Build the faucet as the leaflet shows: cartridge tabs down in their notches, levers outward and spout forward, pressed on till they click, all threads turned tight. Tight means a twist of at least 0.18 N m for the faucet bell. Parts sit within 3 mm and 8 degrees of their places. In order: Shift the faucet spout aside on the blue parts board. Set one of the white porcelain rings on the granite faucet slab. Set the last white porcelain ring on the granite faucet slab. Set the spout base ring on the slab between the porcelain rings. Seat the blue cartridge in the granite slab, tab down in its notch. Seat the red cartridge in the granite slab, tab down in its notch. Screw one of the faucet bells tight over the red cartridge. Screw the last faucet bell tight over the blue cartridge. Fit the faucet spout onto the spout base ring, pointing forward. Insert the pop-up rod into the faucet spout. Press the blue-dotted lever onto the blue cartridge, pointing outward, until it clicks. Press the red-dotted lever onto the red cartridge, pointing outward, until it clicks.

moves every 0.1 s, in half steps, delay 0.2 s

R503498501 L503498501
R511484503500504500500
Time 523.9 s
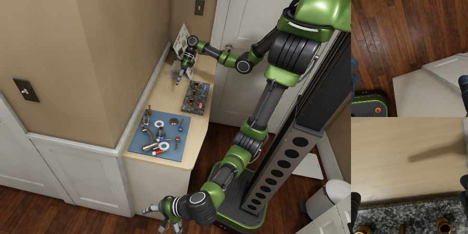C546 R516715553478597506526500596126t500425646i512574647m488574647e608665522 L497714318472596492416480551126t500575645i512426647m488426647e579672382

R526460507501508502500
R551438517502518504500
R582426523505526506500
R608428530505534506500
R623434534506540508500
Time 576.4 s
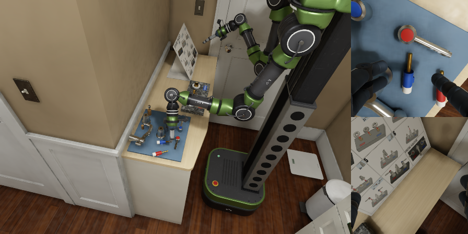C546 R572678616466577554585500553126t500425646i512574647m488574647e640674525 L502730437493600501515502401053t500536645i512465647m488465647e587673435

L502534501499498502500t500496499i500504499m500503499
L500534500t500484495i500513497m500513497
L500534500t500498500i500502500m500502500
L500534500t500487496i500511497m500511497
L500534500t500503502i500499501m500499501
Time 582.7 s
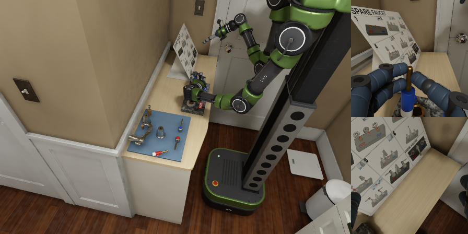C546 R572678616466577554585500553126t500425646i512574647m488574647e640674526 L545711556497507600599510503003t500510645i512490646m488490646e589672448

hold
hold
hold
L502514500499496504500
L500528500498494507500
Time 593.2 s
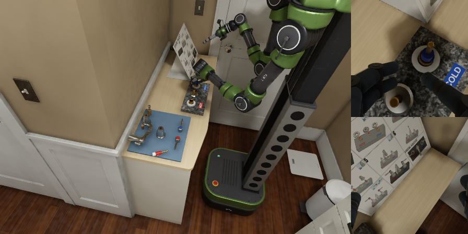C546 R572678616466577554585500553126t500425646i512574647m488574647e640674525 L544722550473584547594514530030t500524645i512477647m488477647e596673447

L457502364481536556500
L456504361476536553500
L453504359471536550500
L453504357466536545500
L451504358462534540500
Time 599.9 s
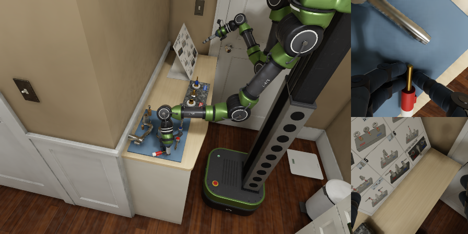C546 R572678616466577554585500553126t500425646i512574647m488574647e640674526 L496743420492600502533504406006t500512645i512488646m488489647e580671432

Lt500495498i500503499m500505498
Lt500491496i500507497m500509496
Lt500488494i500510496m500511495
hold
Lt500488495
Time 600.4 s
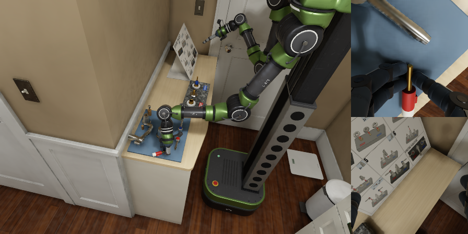C546 R572678616466577554585500553126t500425646i512574647m488574647e640674526 L496743420492600502533504406004t500511645i512489646m488491647e580671432

Lt500489495i500509496
hold
hold
L502478500
L502458500500500502500
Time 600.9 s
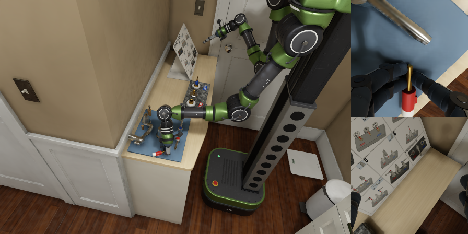C546 R572678616466577554585500553126t500425646i512574647m488574647e640674526 L496743420492600502533504406003t500510645i512490646m488491646e580671432

L503442503505498511500
L508438508510494522500
L515438519522488530500
L522438530531482534500
L525442545541480533500
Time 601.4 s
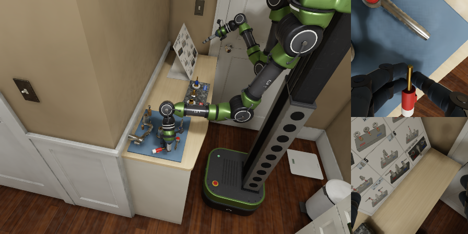C546 R572678616466577554585500553126t500425646i512574647m488574647e640674525 L496735421486599505534509406003t500510645i512490646m488491646e583672432

L530446556546480530500
L533452566552480526500
L536456571555480522500
L537460577555480515500
L540464581558482510500
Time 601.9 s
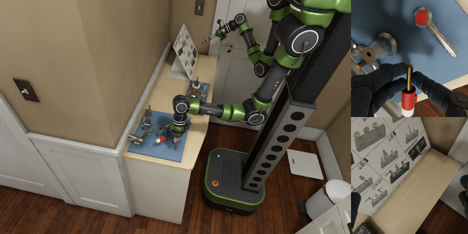C546 R572678616466577554585500553126t500425646i512574647m488574647e640674526 L500725430465590525540539417003t500510645i512490646m488491646e599675431

L539468585559482504500
L542472587560484500500
L540476589558484494500
L540478589559486490500
L540480587558488486500
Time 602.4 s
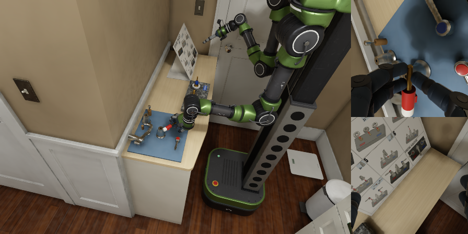C546 R572678616466577554585500553126t500425646i512574647m488574647e640674526 L508717449454570554547571447003t500510645i512490646m488491646e611675431

L540484587557488482500
L540486587556490478500
L540488587556492476500
L539488585555494472500
L539490583554494468500
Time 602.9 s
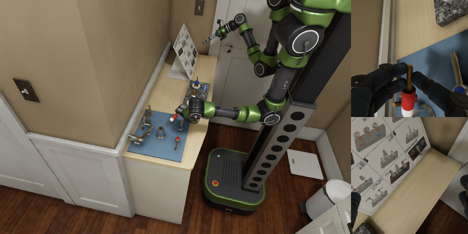C546 R572678616466577554585500553126t500425646i512574647m488574647e640674526 L516713467454550573558579482003t500510645i512490646m488491646e617675431

L536490582551496465500
L536494582549498463500
L534494580546500462500
L534494580545502458500
L534496578543504457500
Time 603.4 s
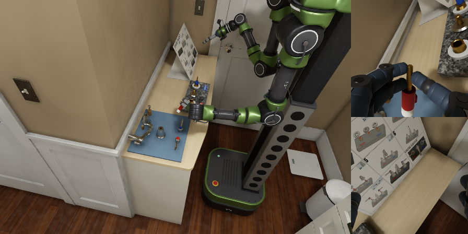C546 R572678616466577554585500553126t500425646i512574647m488574647e640674526 L523711484461532586575565510003t500510645i512490646m488491646e618675431

L535498578540504455500
L535498576538506454500
L533498576536508452500
L533500574533508451500
L532502570531510449500
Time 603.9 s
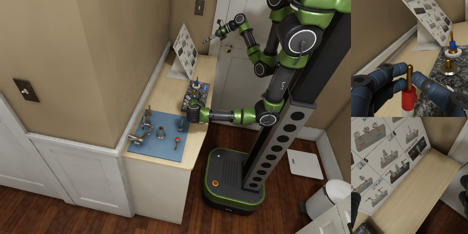C546 R572678616466577554585500553126t500425646i512574647m488574647e640674526 L529711498469518593589539523003t500510645i512490646m488491646e614675430

L527506559524508457500
L522508546517508467500
L513506530510506481500
hold
hold
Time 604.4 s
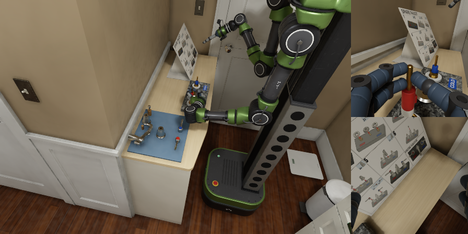C546 R572678616466577554585500553126t500425646i512574647m488574647e640674526 L535711513478507597598503521003t500510645i512490646m488491646e607675431

hold
hold
hold
hold
L503498497
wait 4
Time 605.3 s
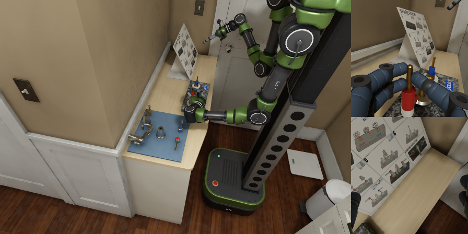C546 R572678616466577554585500553126t500425646i512574647m488574647e640674526 L535712514480506598598500520003t500510645i512490646m488491646e605675432

L502506500498494500500
L504514499499490502500
L506522501497484505500
L506526501497482505500
L506528499497484505500t500490496i500510496m500511496
L504528499499488502500
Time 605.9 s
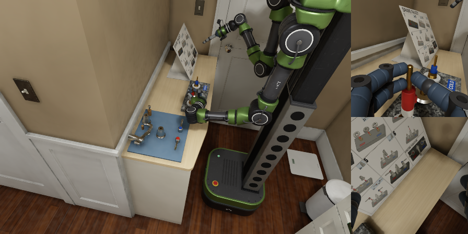C546 R572678616466577554585500553126t500425646i512574647m488574647e640674526 L535713514476507597597501524003t500510645i512490646m488491646e607675431

L502528500
L502528500
L502528500
L501526498
L501520498
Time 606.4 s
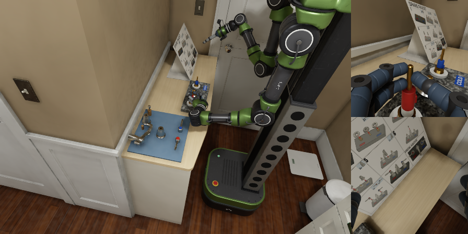C546 R572678616466577554585500553126t500425646i512574647m488574647e640674526 L536719514468508594595503532003t500510645i512490646m488491647e609675431

hold
hold
hold
hold
Lt500492497i500507497m500508497
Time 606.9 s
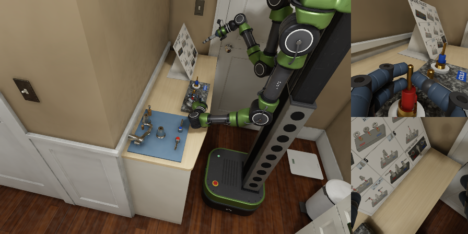C546 R572678616466577554585500553126t500425646i512574647m488574647e640674526 L536723514468508594595503532003t500510645i512490646m488491647e608675431

L502498500498500500500t500497499i500502499m500503499
L502498500498498500500t500501500i500499500m500499500
L502498500496496501500t500502500i500498500m500498500
L504498501492492502500t500503500i500497500m500497500
L504498501488488501500t500504500i500496500m500496500
L505498503477480499500t500512500i500488500m500487500
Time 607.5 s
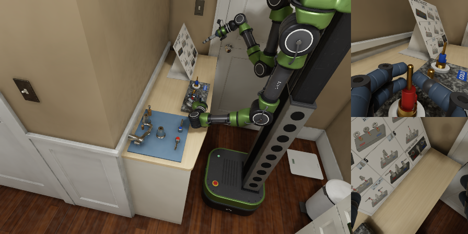C546 R572678616466577554585500553126t500425646i512574647m488574647e640674526 L536723514467509594595504532006t500512645i512488646m488489647e608675431

L505500503468470497500i500490500
L505500503461462493500
L507500502460458489500
L507498502461458485500
L505498503462458480500i500499500
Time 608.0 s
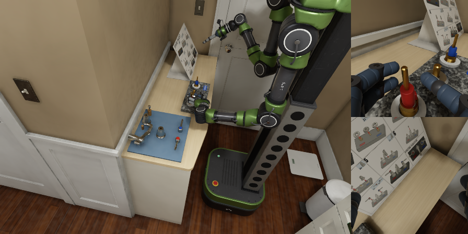C546 R572678616466577554585500553126t500425646i512574647m488574647e640674526 L536724515455524586589509545029t500524645i512478646m488477647e618675427

L503500503465456476500
L501502506467456473500
L501502506472456470500
L501502506475456467500
L501502504479454464500
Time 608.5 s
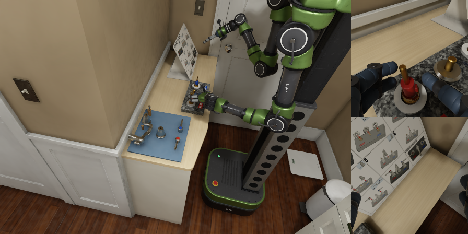C546 R572678616466577554585500553126t500425646i512574647m488574647e640674526 L536725515438551560574512566032t500525645i512476646m488476647e624673419

L501504506480454462500
L501506506484454459500
L501508504488454458500
L499508504492456459500
L500508502497460462500
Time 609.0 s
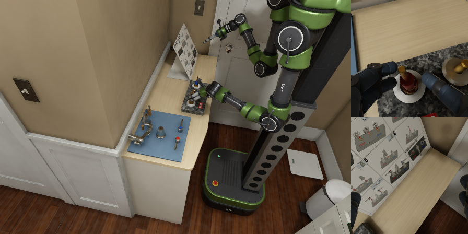C546 R572678616466577554585500553126t500425646i512574647m488574647e640674526 L536726515439573532554508584032t500525645i512476646m488476647e618674420

L500506502499466469500
L502504500501476477500
L502502500
L502500500501492494500
hold
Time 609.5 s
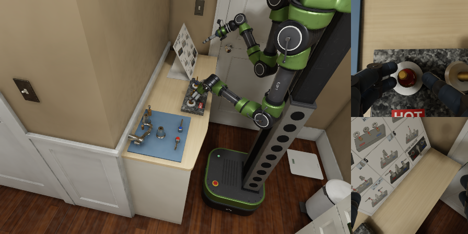C546 R572678616466577554585500553126t500425646i512574647m488574647e640674526 L536728516453587515532501595032t500525645i512476646m488476647e613675426

hold
hold
hold
Lt500495500i500505500m500506499
hold
Lm500506500
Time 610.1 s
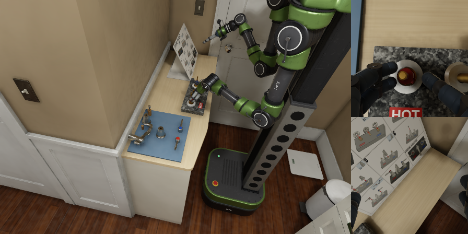C546 R572678616466577554585500553126t500425646i512574647m488574647e640674526 L536728516455588514528500596032t500525645i512476646m488476647e613675426

Lt500495500i500505500m500505500
Li500505500m500504500
Lt500496500i500505500m500505500
Lt500495500i500505500m500505500
Li500505500m500502500
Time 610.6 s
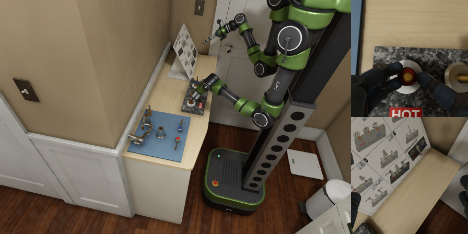C546 R572678616466577554585500553126t500425646i512574647m488574647e640674526 L536728516455588514528500596017t500517645i512484647m488484647e613675426

Lt500498499i500502499m500502499
Lt500494497i500505497m500505497
Lt500490495i500508496m500508496
Lm500508497
hold
hold
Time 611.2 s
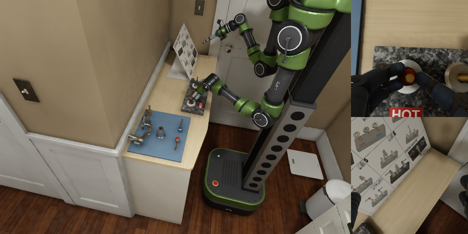C546 R572678616466577554585500553126t500425646i512574647m488574647e640674526 L536728516455588514528500596012t500515645i512486646m488486646e613675426

L501498498500508500500
L501498498500518500500
L501498496500530502500
L501498496500536502500
L501498494500542502500
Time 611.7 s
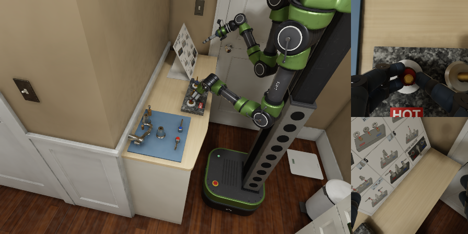C546 R572678616466577554585500553126t500425646i512574647m488574647e640674526 L536728516455588515532500595011t500514644i512486646m488486646e613675426

L501496494500544502500
L501496496500544502500
L501498496500544502500
L501500496500544500500
L501500496500546500500
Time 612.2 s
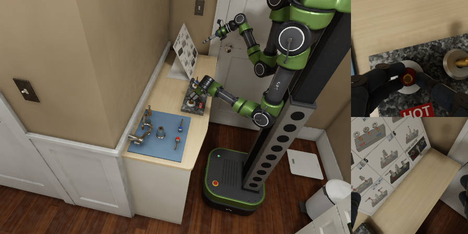C546 R572678616466577554585500553126t500425646i512574647m488574647e640674526 L536728515460588527556501583011t500514644i512486646m488486646e612675428

L499498494500546500500
L499498494500546500500
L499498496500544500500
L499498496500544500500
L499498496500544500500
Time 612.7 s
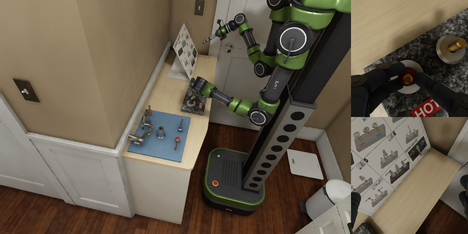C546 R572678616466577554585500553126t500425646i512574647m488574647e640674526 L536728515468587537577501564011t500514644i512486646m488486646e608675431

L499498496500544500500
L499498496500540500500
L499498496498532500500
L500498498498522499500
hold
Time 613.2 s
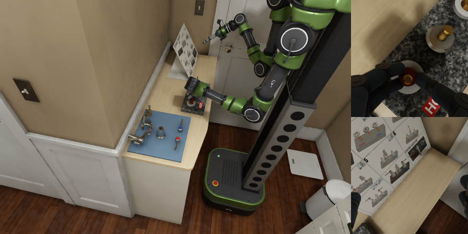C546 R572678616466577554585500553126t500425646i512574647m488574647e640674526 L536728515482587545593501536011t500514644i512486646m488486646e601675436

L502500500500504500500
hold
hold
L501498498
L502502500498500500500
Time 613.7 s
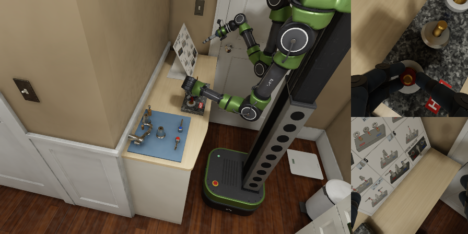C546 R572678616466577554585500553126t500425646i512574647m488574647e640674526 L535728515486588546596501527011t500514644i512486646m488486646e599674437

L502512501497500503500
L502514501495500503500
L504512501
hold
hold
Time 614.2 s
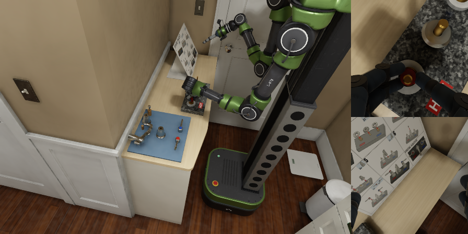C546 R572678616466577554585500553126t500425646i512574647m488574647e640674526 L536729515485588545596502527011t500514644i512486646m488486646e599674437

hold
L501502498t500494498i500506498m500507498
Lt500498499i500502499m500502499
Lt500501500i500499500m500499500
Lt500502500i500498500m500498500
Lt500503500i500497500m500496500
Lt500504500i500496500m500495500
Lt500514500i500488500m500487500
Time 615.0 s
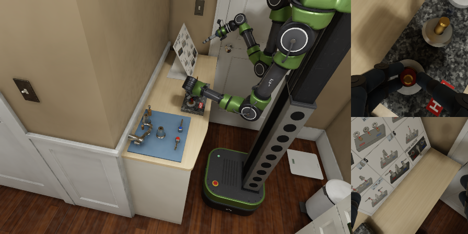C546 R572678616466577554585500553126t500425646i512574647m488574647e640674526 L536730515485588544596503527015t500516644i512484646m488484646e599674438

Lt500517501i500485501m500485501
Lt500513501
Li500493500m500493500
hold
hold
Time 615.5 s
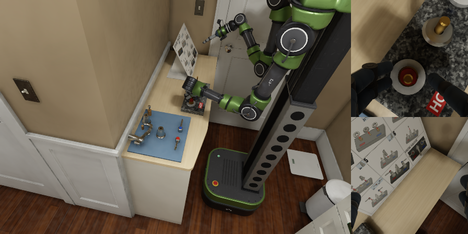C546 R572678616466577554585500553126t500425646i512574647m488574647e640674526 L536730515485589544596503527047t500533645i512469647m488469647e599674437

L501494498i500499500
L504474493
L505448486
L503416481499498502500
L498396474496494507500
L478398468489486515500
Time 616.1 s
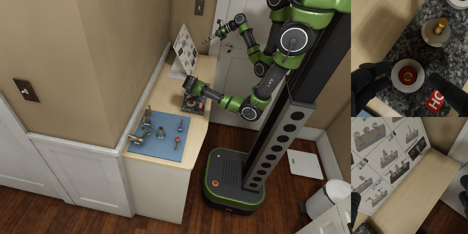C546 R572678616466577554585500553126t500425646i512574647m488574647e640674526 L536727514485588544596503527050t500534646i512467647m488467647e599675437

L456416461480480521500
L428438458476474527500
L408456452470472528500
L392472446467470527500
L382482440467470525500
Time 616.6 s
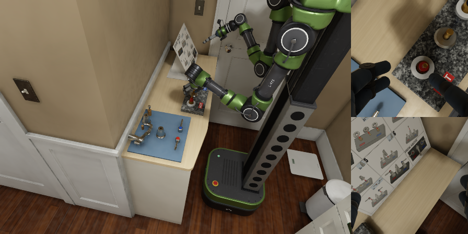C546 R572678616466577554585500553126t500425646i512574647m488574647e640674526 L530710508473590535593515535050t500534646i512467647m488467647e600675436

L376494438466472521500
L371504435467474518500
L369512435468478512500
L369520435469480508500
L369528437471480499500
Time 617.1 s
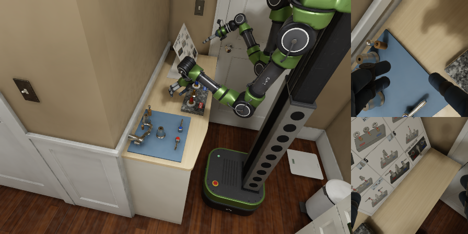C546 R572678616466577554585500553126t500425646i512574647m488574647e640674526 L506707496454589508581538546050t500534646i512467647m488467647e590673442

L372538439474482494500
L379552441479482489500
L392562446482484486500
L420566458488488484500
L448560472494492485500
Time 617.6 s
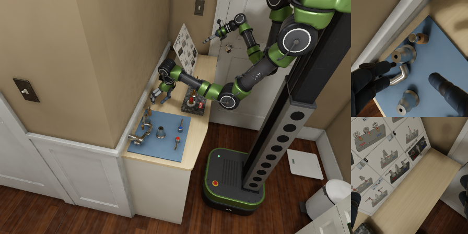C546 R572678616466577554585500553126t500425646i512574647m488574647e640674525 L480713484455588485575546548050t500534646i512467647m488467647e570665448

L473542484498494490500
hold
L500506498
L504500499500500500500
hold
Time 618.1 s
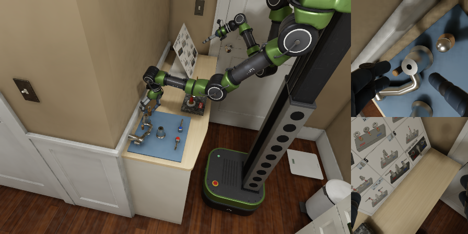C546 R572678616466577554585500553126t500425646i512574647m488574647e640674525 L469724478464591477576542550050t500534646i512467647m488467647e556657451

hold
hold
L497520497
L492540494
L489558490
L487562491
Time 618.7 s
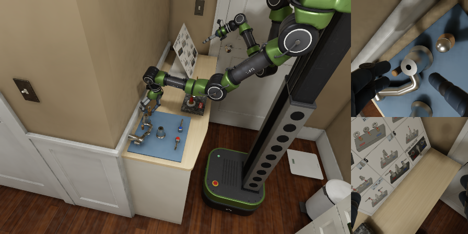C546 R572678616466577554585500553126t500425646i512574647m488574647e640674525 L469725478465591477576542550050t500534646i512467647m488467647e556656451

L488556493
L492544494
L495526495
hold
L501504498
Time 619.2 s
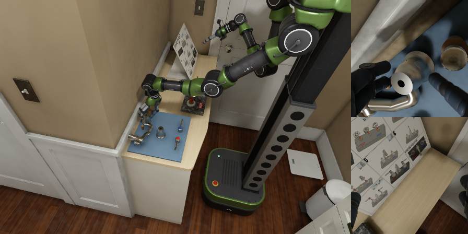C546 R572678616466577554585500553126t500425646i512574647m488574647e640674525 L467735477465591477575542550050t500534646i512467647m488467647e550652452

hold
hold
hold
Lt500492500i500508500m500508500
Lt500488500i500512500m500512500
Lt500488500i500512500m500512500
